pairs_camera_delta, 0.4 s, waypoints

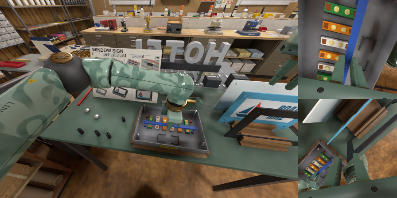R 379 -47 281, -1 72 70, 77 45 -45, 25. L 94 111 442, 0 72 70, -15 69 -71, 13. Base. Head 0 44. Camera 448, 0 -72 -70

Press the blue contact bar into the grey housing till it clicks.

R: position x=+0 y=+0 z=+0 | L: position x=+0 y=+6 z=+6 rotation rx=+0.1 ry=+0.2 rz=-0.2 grip=-13 | base forward=+0 left=+0 turn_left=+0.0
